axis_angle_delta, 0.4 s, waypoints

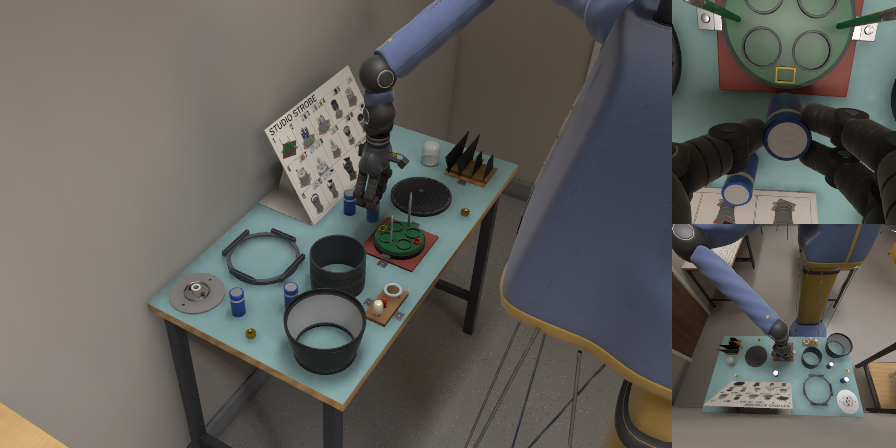R 657 -338 884, 1 1 -100, 1 100 1, 23, tips 0 -23 176, 15 22 178, -15 22 178. Base. Camera -36 996 2070, 40 -65 -65, -85 -52 0

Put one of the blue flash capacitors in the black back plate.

position: -5.6 -2.8 -0.1; rotation: 0.88 0.47 0.01 0.6; gripper: 0.8; thumb: 0.0 3.0 -1.5; index: 0.0 -2.5 -1.0; middle: 0.0 -2.5 -1.1
base: 0.0 0.1 0.0
